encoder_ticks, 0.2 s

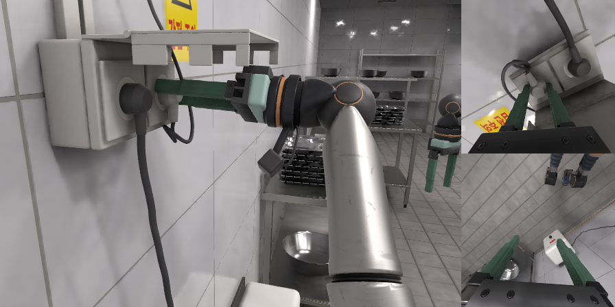R joints 139 28 -126 68 -48 100 -151, 484 -232 1152, 0 0 -100, 0 100 0, 80. L joints 154 73 -98 93 -142 79 -166, 422 586 1452, 72 69 5, -64 64 43, 34. Torso joints 298. Camera -30 747 1494, 84 -47 -26, -49 -87 1
3631,2366,617,2817,1496,3181,335,80,3797,2880,927,3112,427,2947,162,34,298

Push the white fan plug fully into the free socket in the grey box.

3632,2368,617,2819,1496,3181,335,80,3799,2880,929,3118,427,2955,164,0,298
